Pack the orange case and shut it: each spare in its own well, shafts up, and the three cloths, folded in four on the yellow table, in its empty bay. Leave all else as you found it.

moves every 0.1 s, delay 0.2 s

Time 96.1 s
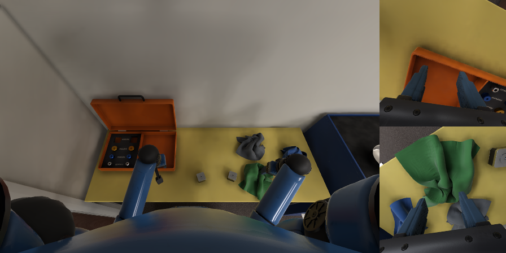C557 R599692308504599514404500529058e549653239 L462697318497599513402500480055e445652234 E500557

L542498492498495499504
L542498492499495499500
L541499492499496499500
L541502493499497499500
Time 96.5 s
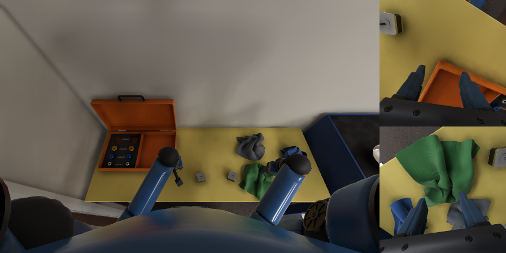C557 R599692308504599514404500529058e549653238 L483695314496599511404500472064e444653240 E500557

L541506494499498499500
L541509496
L539511497
L534511497
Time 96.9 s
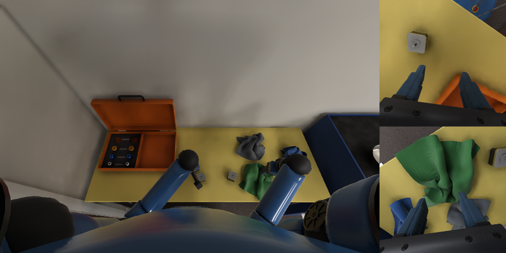C557 R599692308504599514404500529058e549653239 L501697311496599510405500468064e448654247 E500557

L529509498
L522506498
L515504498
L507502499
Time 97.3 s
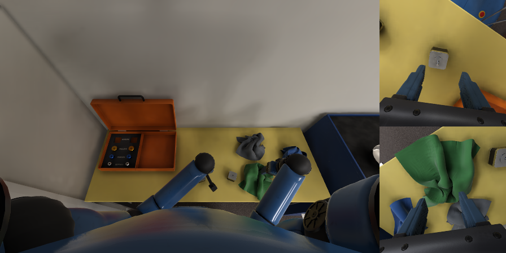C557 R599692308504599514404500529058e549653238 L514701310496599510405500468064e455653253 E500557

hold
hold
hold
L499507501
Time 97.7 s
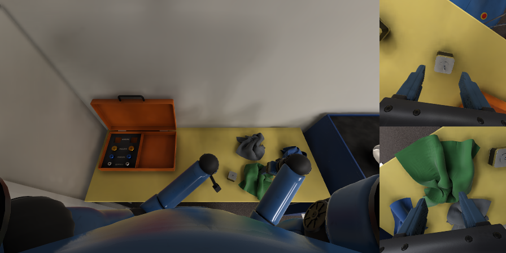C557 R599692308504599514404500529058e549653239 L518702309497599510405500468064e457653255 E500557

L499514501500500500497
L499518501
L498521501
L498521500
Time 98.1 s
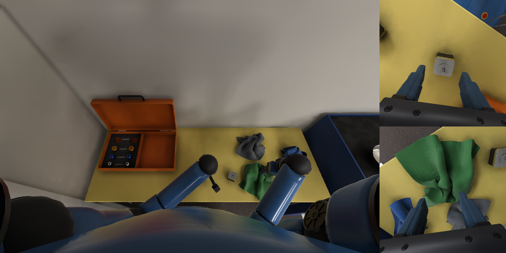C557 R599692308504599514404500529058e549653239 L518706310497599510405500468064e457653255 E500557

L499519500
L500515500
L500512500
hold
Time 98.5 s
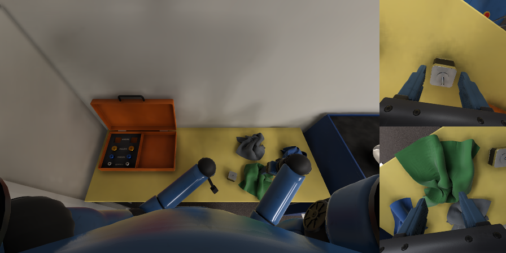C557 R599692308504599514404500529058e549653238 L517715310497599510405500468061e457653254 E500557

L500501500
L500500500500500500460
L500500500500500500460
L500500500500500500460
hold
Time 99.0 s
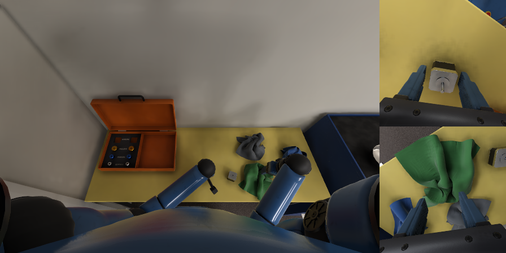C557 R599692308504599514404500529058e549653238 L517718310497599510405500468061e457653254 E500557

L500500500500500500460
L500499500500500500490
L500499500500500500490
L500499500500500500490
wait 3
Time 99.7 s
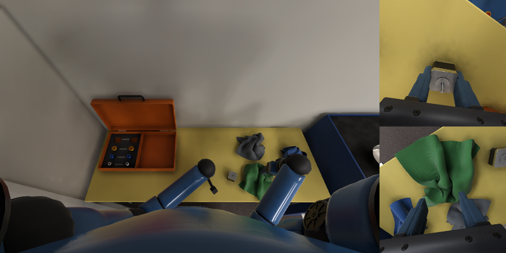C557 R599692308504599514404500529058e549653238 L517718310497599510405500468041e457653254 E500557

hold
hold
hold
L501499500
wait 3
L500491500
L500482500
L500473499
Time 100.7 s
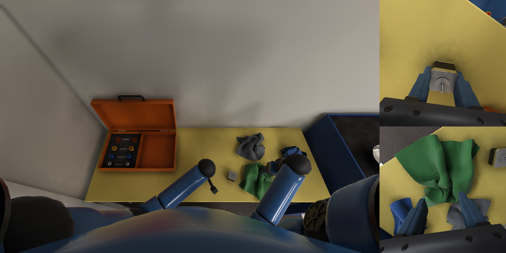C557 R599692308504599514404500529058e549653238 L518718310497599510405500468041e457653255 E500557

L499466499
L497462501
L493464504
L483474508500502500500
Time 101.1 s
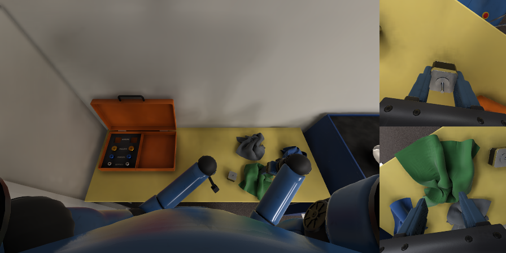C557 R599692308504599514404500529058e549653238 L518709310497599510405500468041e457653254 E500557

L472485512500503500500
L464493515500503500500
L460497517500503500500
L459499518500503501500
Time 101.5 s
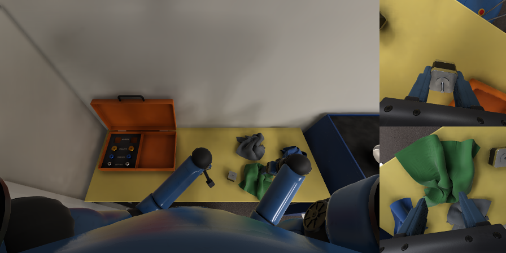C557 R599692308504599514404500529058e548653238 L510695313498600510404501471041e454653254 E500557

L459499519501503501500
L459499518501503501500
L459499518500503501500
L459498518500503500500
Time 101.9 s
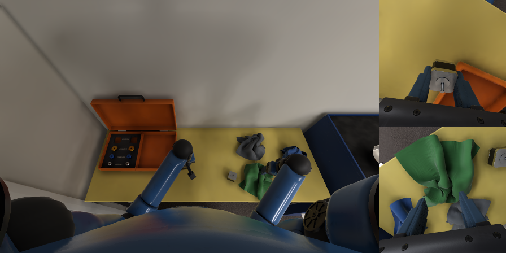C557 R599692308504599514404500529058e549653238 L495695320498600509403501475041e450654250 E500557

L459498518501503500500
L459499518501503501500
L458499518500503501500
L459499519500503501500
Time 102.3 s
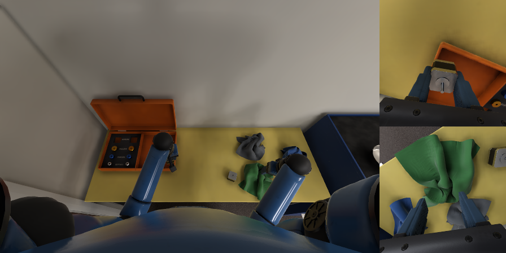C557 R599692308504599514404500529058e549653238 L476694328499600509402501479041e449654249 E500557

L459498519501503501500
L459498518500503501500
L459498519500503501500
L459499519500503500500
